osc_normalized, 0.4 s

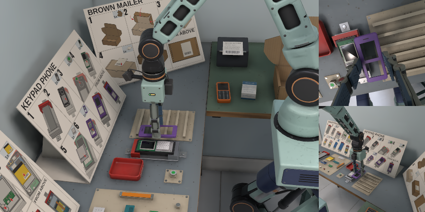R 438 -24 69, 0 0 -100, 3 -100 0, 51. Camera 242 895 870, 16 -78 -61, -99 -16 -5

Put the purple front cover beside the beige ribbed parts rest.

[-0.025, -0.512, -0.011, -0.009, 0.006, -0.013, 0.45]
